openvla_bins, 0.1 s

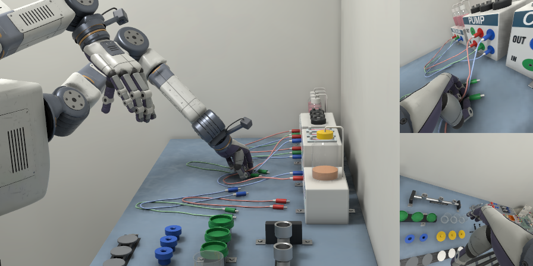R -139 -43 1271, 5 97 25, 78 12 -62, 96, tips 15 -12 123, 21 106 124, 4 106 125, -13 107 122, -28 104 102. L 143 131 1938, 35 93 12, -36 25 -90, 2, tips 18 -36 105, 18 -61 106, 6 -44 73, -10 -40 65, -21 -39 59. Base. Camera 614, -5 -97 -25

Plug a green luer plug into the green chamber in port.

128 128 128 128 128 128 255 128 128 128 128 128 128 128 128 128 128 128 128 128 128 128 128 128 128 128 128 128 0 128 128 128 128 126 128 128 128 128 128 128 128 128 128 128 128 128 128
